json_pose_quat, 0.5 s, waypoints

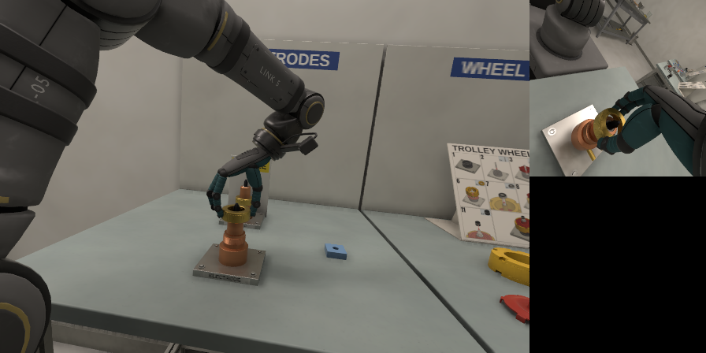R 364 -118 955, 0 0 -100, -32 95 0, 43, tips 13 10 105, 20 65 106, 5 65 105. Base. Camera -30 -207 1087, 98 11 -17, 12 -99 9
{"arm": {"position": [0.364, -0.118, 0.955], "rotation": [0.001, 0.163, -0.987, 0.000], "gripper": 0.043, "thumb": [0.013, 0.010, 0.105], "index": [0.020, 0.065, 0.106], "middle": [0.005, 0.065, 0.105]}, "base": [0.000, 0.000, 0.000]}

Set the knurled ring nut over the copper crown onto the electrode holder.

{"arm": {"position": [0.364, -0.117, 0.921], "gripper": 0.027, "thumb": [0.014, 0.026, 0.103], "index": [0.019, 0.057, 0.105], "middle": [0.005, 0.057, 0.103]}}
